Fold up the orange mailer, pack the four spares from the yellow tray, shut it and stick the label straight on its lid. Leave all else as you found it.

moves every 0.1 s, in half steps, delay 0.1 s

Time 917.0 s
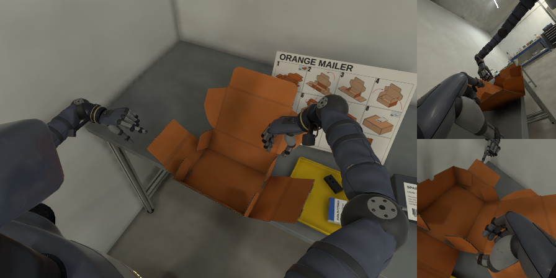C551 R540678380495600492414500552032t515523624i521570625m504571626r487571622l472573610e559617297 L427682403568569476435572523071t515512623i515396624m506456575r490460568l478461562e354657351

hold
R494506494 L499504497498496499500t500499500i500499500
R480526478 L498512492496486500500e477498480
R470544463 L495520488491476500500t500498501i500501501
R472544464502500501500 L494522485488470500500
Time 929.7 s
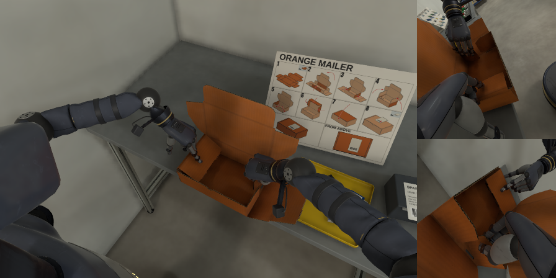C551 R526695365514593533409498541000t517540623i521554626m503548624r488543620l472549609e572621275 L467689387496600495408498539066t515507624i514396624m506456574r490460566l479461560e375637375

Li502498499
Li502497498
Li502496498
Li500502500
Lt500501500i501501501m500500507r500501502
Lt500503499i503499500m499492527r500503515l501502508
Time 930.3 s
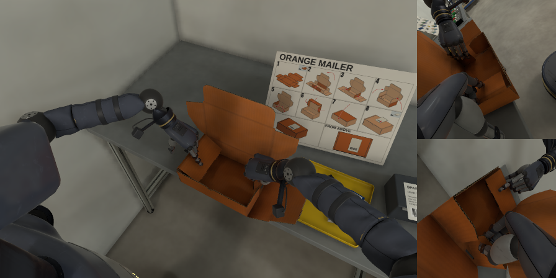C551 R526695365513593533409498541000t517540623i521554626m503548624r488543620l472549609e572621275 L468690386496600501411496545066t515507624i515398625m506456574r490460566l479461560e376637376

Lt500504499i503497499m498466546r498485544l500496531
Lt500504499m498442541r496449553l496469547
Li502501500m499439530r497434537l492438534
Li503501501m499440517r499454513l491442513
Li503502501m499454502r500466501l497465495
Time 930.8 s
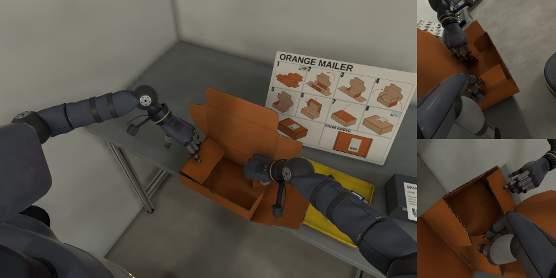C551 R526695365515593533409500542000t522539623i520552626m504543622r488542620l472549609e572621275 L467686387499600502410498544090t515512623i519391622m505425623r488422623l473419609e374635375

R501532503495498502500 L517540494m498457498r500470498l500487495
Li502507503m498454497r500468496l501494497
Li501509503m497452494r499466494
Lt500496501i501515505m496457494r498467493l501502501
R500530500 L526536489498508512500t500498501m496455489r498468491l500502501
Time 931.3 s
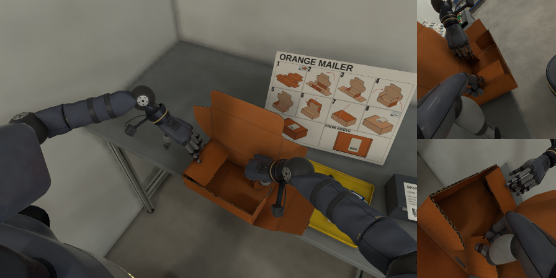C551 R527695365515594532409501542000t525537624i520549625m504542621r488542620l475548609e572621275 L466686388501600501410500543096t515512623i523385620m505409626r489407624l472395602e373636375

L522536489497508510500t500496501i497524508m497459489r498469490l500503502
R493530505 L522536489498508508500i497527509m497458489r498468489
L526534487497510510500t500497501i497522508m499473496r498479493l501500500
L528532486499510511500t500497501i497518507m500488499r499492497l501502501
L528532486499510511500t500496500i497515506m500494500r499496498l500503502
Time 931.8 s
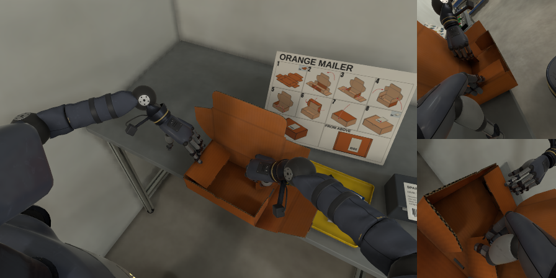C551 R527695365515594531409501543000t526537624i520548624m504541621r488542620l476547608e572621275 L467687388502600500411502545095t515507624i524385620m504409626r488407623l472398604e373636375

L524532486500510509500m500492500r499494498
L520532488500510509500t500498499i498513503m500491500r500493499l500504502
L519532490500510509500t500499500i498514503r500491499
L517532489500510509500t500496501i498506502m501491501r500492500l500503501
L516532488501508507500t500493501i499506502m501500501r500495500l500506502
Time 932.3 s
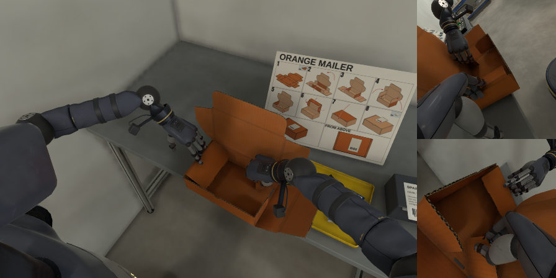C551 R527695365515594531409501542000t526537624i520548624m504541621r488542620l476548608e572621275 L469687387504600498413504549080t515503624i522395624m503421624r488418621l472404607e375637375

L516532488499508506500
L516534488497508505500i499504501
L513536489497506505500t500498500l500501501
L513540489496506503500
L513542489496506503500
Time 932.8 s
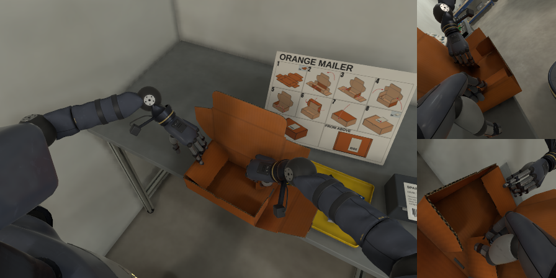C551 R527695365515594531409501542000t526537624i520548624m504541621r488542620l476548608e572620275 L471687386508600496414508550067t516496625i522400626m504429622r488426620l472409609e376638375

L514544487496506503500
L514546487495504504500m500490503
L515550485
L515552485497506510500m500488504
L515556485
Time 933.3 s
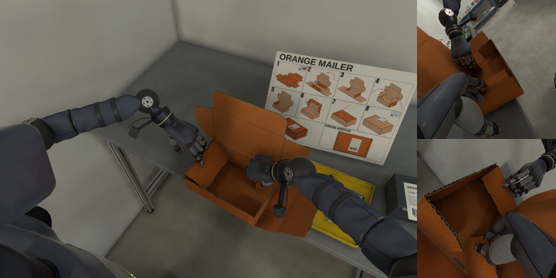C551 R527695365515594531409501542000t526537624i520548624m504541621r488542620l476548608e572621275 L472688386514599494414515549064t516495625i522401626m504433620r488429619l472410609e375640374

L515560485498506515500
L513564484501506519500
L512570486
L509574487500506521500
L509578487501506523500
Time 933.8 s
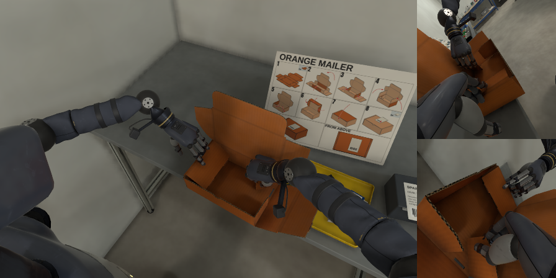C551 R527695364515594531409501542000t526537624i520548624m504541621r488542620l475548609e572621275 L473688385514599496414514550062t516495625i521401626m504435618r489432618l472410609e375641374

R508508511499500502500 L508508511497500501500m500487505r499486503
Lt500501500i500499500m500484506r499485504l500499500
Lt499502499i500506500m500479505r499485503l500497499
Lt499503499i500508500m500480504r499487502l500497499
Li499507499m499478504r499486502l500497499
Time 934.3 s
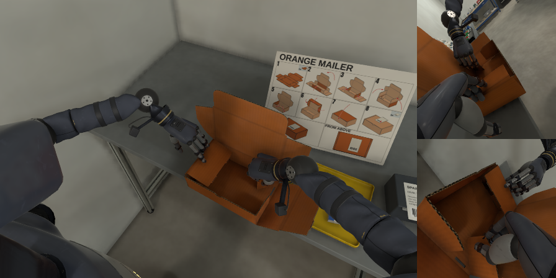C551 R529695365516594531410501543000t526538623i520549625m504541621r488542620l475548609e573620275 L473687387516599495414517549068t515497625i522399626m505429622r488423620l472408608e374641373

Li499509500m499474503r499484501
R495510504 Li499512500m499471503r499480501
R496510503 Li500513501m499468502r499480501
Li500515501m499467502r498478500
Li500516501m499466500r498476499
